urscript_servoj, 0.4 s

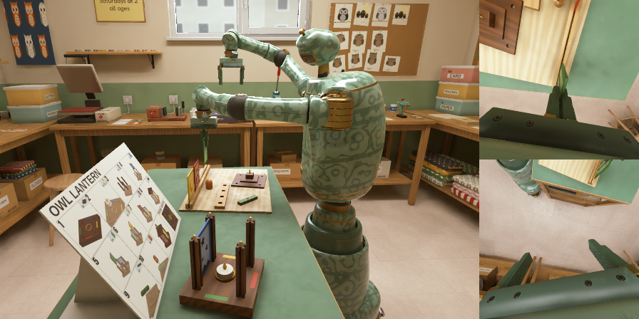R joints 153 45 -122 78 -105 132 -146, 505 -341 396, 1 2 -100, 82 57 2, 110. L joints 102 -5 -87 51 -129 113 112, 585 -38 146, 0 0 -100, 100 6 0, 3. Torso joints 258. Base. Camera 289 1186 481, 11 -94 -31, -99 -11 0
servoj([2.6746, 0.7917, -2.1283, 1.3638, -1.8397, 2.2962, -2.5474]) # right
rq_move(0) # right
servoj([1.7732, -0.0905, -1.5114, 0.8829, -2.2536, 1.9772, 1.9541]) # left
rq_move(248) # left
set_torso([0.258])
set_base([0.000, 0.000, 0.0000])

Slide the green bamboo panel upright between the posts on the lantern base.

servoj([2.6715, 0.7934, -2.1270, 1.3668, -1.8395, 2.2930, -2.5436]) # right
servoj([1.7959, 0.1919, -1.4638, 1.2581, -2.2854, 2.0864, 2.1272]) # left
rq_move(255) # left
set_torso([0.259])
